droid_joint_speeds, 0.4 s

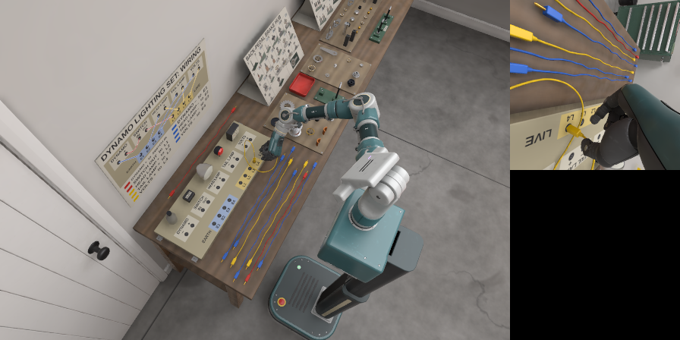R joints 56 68 -88 80 -45 52 12, 503 -302 65, 63 31 -71, -64 73 -24, 13, tips 15 27 124, 15 67 126, 6 43 74, -10 41 65, -22 40 58. Torso joints 879. Base. Camera 161 444 1482, 21 -41 -89, -87 -49 2

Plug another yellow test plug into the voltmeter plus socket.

[0.44, -0.05, -0.30, 0.23, -1.11, 0.53, 0.40, 0.87, 0.000, 0.000, 0.000, 0.000, 0.000, 0.000, 0.000, 0.000, 0.000, 0.000, -0.003, 0.001, 0.002, -0.003, 0.002, 0.000, 0.000, 0.000, 0.000]
